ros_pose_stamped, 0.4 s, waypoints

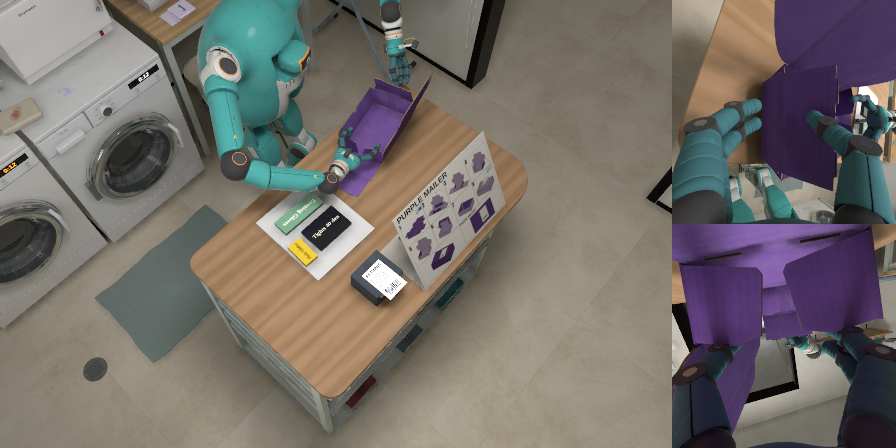R 468 -117 969, 3 98 -17, -99 5 10, 92, tips 0 -56 146, 12 53 146, -12 52 147. L 483 146 1003, 44 -52 -73, -5 -83 56, 50, tips 0 34 146, 12 -32 146, -12 -34 146. Base. Camera 1010 -1207 2575, -26 41 -87, 88 47 -4
right_pose: {position: {x: 0.4684, y: -0.1175, z: 0.9689}, orientation: {x: -0.505, y: 0.575, z: 0.470, w: 0.440}}
right_gripper: {position: 0.0916}
right_thumb: {thumb_x: 0.0000, thumb_y: -0.0563, thumb_z: 0.1456}
right_index: {index_x: 0.0115, index_y: 0.0528, index_z: 0.1465}
right_middle: {middle_x: -0.0115, middle_y: 0.0520, middle_z: 0.1466}
left_pose: {position: {x: 0.4834, y: 0.1459, z: 1.0034}, orientation: {x: 0.928, y: 0.046, z: 0.225, w: 0.292}}
left_gripper: {position: 0.0500}
left_thumb: {thumb_x: 0.0000, thumb_y: 0.0342, thumb_z: 0.1456}
left_index: {index_x: 0.0115, index_y: -0.0324, index_z: 0.1461}
left_middle: {middle_x: -0.0115, middle_y: -0.0335, middle_z: 0.1462}
base: {forward: 0.0000, left: 0.0000, turn_left: 0.000}

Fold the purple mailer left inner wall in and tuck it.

right_pose: {position: {x: 0.4685, y: -0.1183, z: 0.9628}, orientation: {x: -0.502, y: 0.577, z: 0.472, w: 0.437}}
right_gripper: {position: 0.0706}
right_thumb: {thumb_x: 0.0000, thumb_y: -0.0446, thumb_z: 0.1456}
right_index: {index_x: 0.0115, index_y: 0.0413, index_z: 0.1465}
right_middle: {middle_x: -0.0115, middle_y: 0.0411, middle_z: 0.1466}
left_pose: {position: {x: 0.4839, y: 0.1456, z: 1.0036}, orientation: {x: 0.928, y: 0.046, z: 0.225, w: 0.292}}
left_gripper: {position: 0.0503}
left_thumb: {thumb_x: 0.0000, thumb_y: 0.0339, thumb_z: 0.1460}
left_index: {index_x: 0.0115, index_y: -0.0327, index_z: 0.1461}
left_middle: {middle_x: -0.0115, middle_y: -0.0333, middle_z: 0.1462}
base: {forward: 0.0000, left: 0.0001, turn_left: 0.000}
